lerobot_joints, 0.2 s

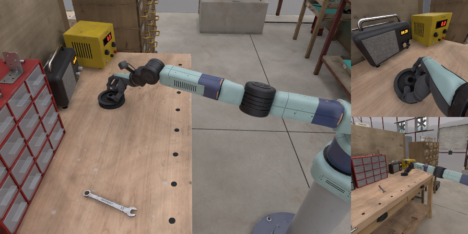R joints 141 -82 108 14 66 37 57, 811 513 36, 23 62 -75, 96 -28 7, 30, tips 15 16 107, 16 79 108, 6 44 74, -10 40 66, -21 39 59. Camera -49 944 705, 56 -52 -65, -68 -73 0
{"j1.pos": 140.6, "j2.pos": -82.2, "j3.pos": 108.3, "j4.pos": 14.1, "j5.pos": 66.4, "j6.pos": 37.2, "j7.pos": 57.1, "grip.pos": 32, "thumb_x.pos": 15.5, "thumb_y.pos": 15.8, "thumb_z.pos": 107.0, "index_x.pos": 15.8, "index_y.pos": 78.7, "index_z.pos": 107.9, "middle_x.pos": 6.4, "middle_y.pos": 43.6, "middle_z.pos": 74.2, "ring_x.pos": -9.6, "ring_y.pos": 40.1, "ring_z.pos": 65.8, "little_x.pos": -21.0, "little_y.pos": 39.2, "little_z.pos": 59.4}

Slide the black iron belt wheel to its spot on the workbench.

{"j1.pos": 141.8, "j2.pos": -83.8, "j3.pos": 107.7, "j4.pos": 11.7, "j5.pos": 66.1, "j6.pos": 36.6, "j7.pos": 59.0, "grip.pos": 32, "thumb_x.pos": 15.4, "thumb_y.pos": 15.7, "thumb_z.pos": 107.0, "index_x.pos": 15.8, "index_y.pos": 79.4, "index_z.pos": 107.5, "middle_x.pos": 6.4, "middle_y.pos": 43.6, "middle_z.pos": 73.9, "ring_x.pos": -9.7, "ring_y.pos": 40.0, "ring_z.pos": 65.7, "little_x.pos": -21.6, "little_y.pos": 38.9, "little_z.pos": 59.6}
